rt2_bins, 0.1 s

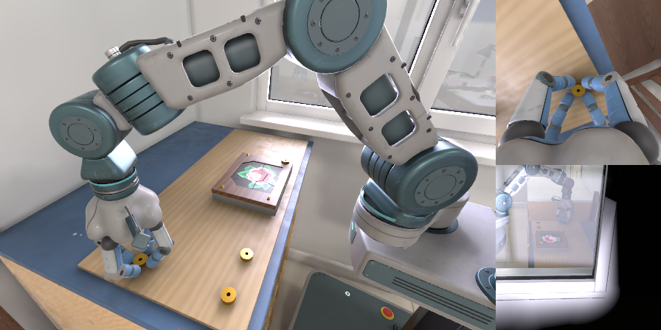R 507 403 27, 0 0 -100, 92 39 0, 26, tips 0 -21 157, 21 0 157, 0 24 157, -25 0 158. Base. Camera 216 545 393, 40 -76 -51, -87 -49 4

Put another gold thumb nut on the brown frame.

0 128 128 128 128 128 128 225 128 128 128 126 128 128 128 127 128 129 128 128 128 128 128
